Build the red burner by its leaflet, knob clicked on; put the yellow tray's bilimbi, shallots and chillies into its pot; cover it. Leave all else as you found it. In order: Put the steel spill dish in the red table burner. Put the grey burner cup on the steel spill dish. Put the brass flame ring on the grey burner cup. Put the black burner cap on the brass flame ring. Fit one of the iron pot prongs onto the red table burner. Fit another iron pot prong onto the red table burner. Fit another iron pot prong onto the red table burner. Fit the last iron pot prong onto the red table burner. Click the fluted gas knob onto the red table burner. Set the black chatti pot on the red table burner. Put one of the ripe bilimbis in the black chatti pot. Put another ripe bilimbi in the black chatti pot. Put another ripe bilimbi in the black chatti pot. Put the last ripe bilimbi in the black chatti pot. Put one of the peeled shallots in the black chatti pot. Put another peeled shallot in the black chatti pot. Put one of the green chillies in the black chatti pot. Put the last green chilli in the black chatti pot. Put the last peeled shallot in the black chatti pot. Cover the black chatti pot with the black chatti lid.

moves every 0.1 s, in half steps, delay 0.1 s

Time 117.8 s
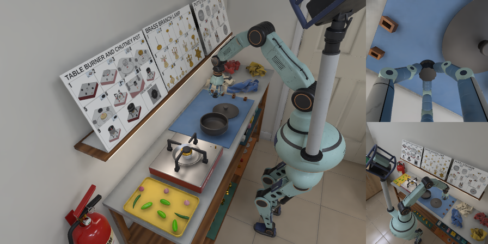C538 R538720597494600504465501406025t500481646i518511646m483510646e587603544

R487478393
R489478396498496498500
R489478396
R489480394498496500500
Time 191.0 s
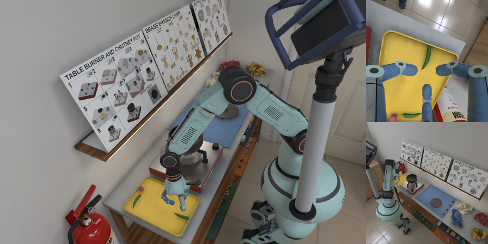C538 R481722390507598481441489420036t500474633i521512633m477513633e535598418

Rt500502500i499500500m502499500
hold
hold
R503510496505478505500
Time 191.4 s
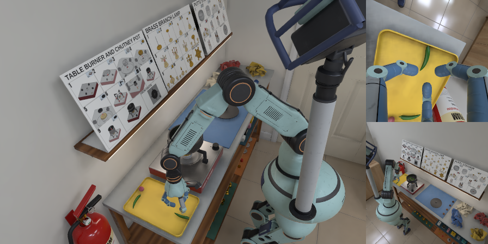C538 R481723390506598481441488420032t500476633i520512632m480512633e534599418

R504524493510454510500
R507534487516436513500
R507540487520428514500
R506542489518436512500
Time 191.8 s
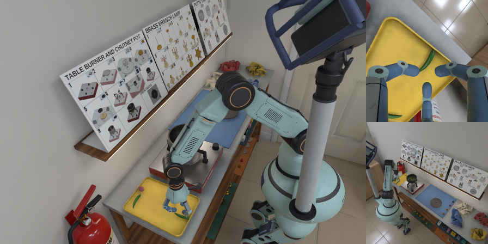C538 R482729388504600491475492403031t500477633i520512632m480512633e533601414

R506540491513452507500
R503534495507474504500
R500530500
R493518503
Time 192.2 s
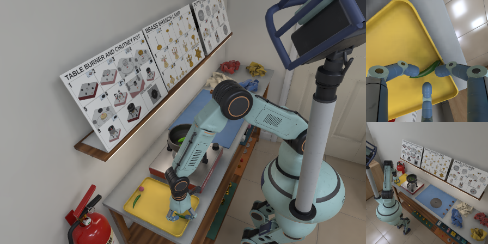C538 R483737387500600500505500400031t500477633i520512632m480512633e531605409

R489508506500500500500
R484506509
R482506511i502501503
R483506511
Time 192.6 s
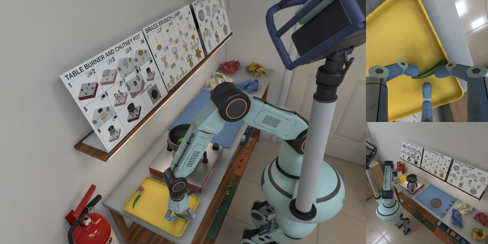C538 R480738388500600500505500400030t500477633i519511630m480512633e529607409

R483506511i502501504
R482506511
R482504511
R486498509i502499504
